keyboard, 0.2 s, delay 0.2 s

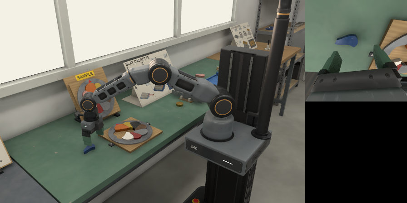R -289 693 1073, 0 100 0, 42 0 91, 86. Base. Camera 755, -1 43 90, 100 2 0

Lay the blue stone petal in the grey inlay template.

> a3 f8 s1 e1
